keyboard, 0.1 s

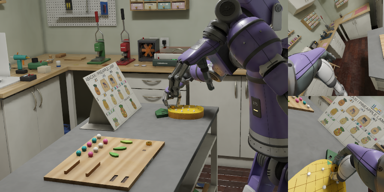R 127 654 2213, 0 100 0, -100 0 5, 28, tips 15 25 124, 23 68 126, 6 68 126, -10 40 66. L 117 288 1125, 0 100 0, 93 0 37, 96, tips 15 12 123, 21 -106 124, 4 -106 125, -13 -107 122. Base. Camera 1569, -1 26 97, 100 4 0

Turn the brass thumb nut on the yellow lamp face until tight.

R> w1 e7 x10 thumb 0 2 -1 index 0 -2 0 middle 0 -2 0
